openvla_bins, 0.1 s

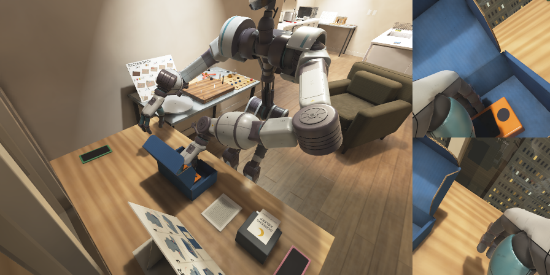R -270 -51 1016, -4 79 61, -70 42 -58, 49, tips 21 23 153, 30 93 155, 6 93 155. L -93 168 954, -3 80 60, 69 -41 59, 59, tips 22 -19 153, 30 -98 155, 6 -99 155. Base. Camera 751, 4 -79 -62

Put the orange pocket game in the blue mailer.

128 128 128 128 128 128 106 128 128 128 128 128 128 128 128 128 128 128 128 128 128 128 99 127 140 130 128 120 129 128 123 129 128 128 128
